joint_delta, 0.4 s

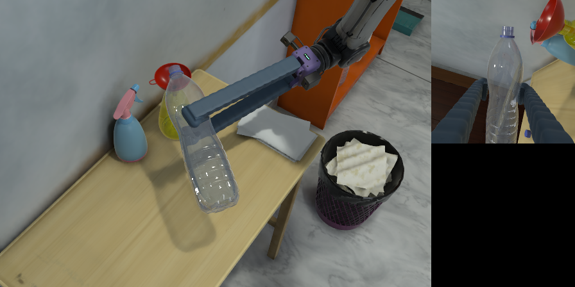R joints 86 69 93 -110 -92 96, 453 -554 223, 91 41 -8, 1 -21 -98, 72. Torso joints 219. Camera 528 70 1028, -11 -58 -81, -99 15 3

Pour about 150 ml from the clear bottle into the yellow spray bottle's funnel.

R499505489497482570495
